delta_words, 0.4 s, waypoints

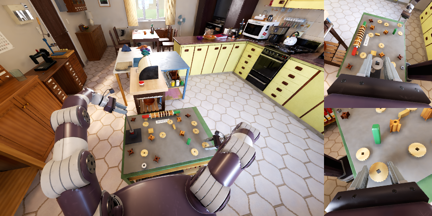R 352 817 406, -71 70 11, 15 0 99, 56. L -255 526 508, 70 69 16, 23 0 -97, 35. Base. Camera 878, 0 71 71, 100 0 0

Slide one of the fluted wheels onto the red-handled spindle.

R left 122 up 84 away 17 cw 1 close 6 L down 124 near 1 tipaway 0 close 6 B500500500
